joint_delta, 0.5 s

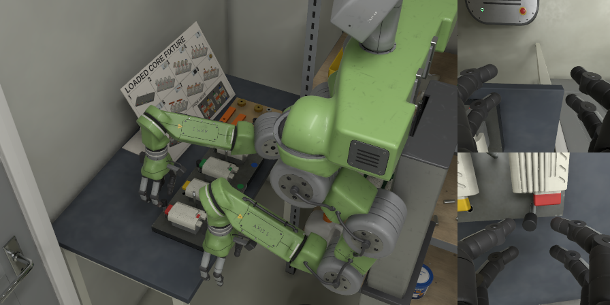R joints -26 26 19 61 141 128 71, 550 60 89, 0 12 -99, 0 99 12, 37, tips 19 -27 147, 18 26 147, -18 27 147, -18 -27 147. L joints 0 -60 62 107 54 -141 -35, 276 198 102, -1 0 -100, 0 100 0, 80, tips 19 48 146, 18 -48 146, -18 -48 146, -18 48 147. Torso joints 819. Base. Camera -150 957 1355, 33 -63 -70, -89 -45 -2

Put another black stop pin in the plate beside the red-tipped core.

R531491494517563478493499t500501500i500501500m500499500r500501500 L500500500500500500500501t500500500i500499500m500499500r500500500 B500500500
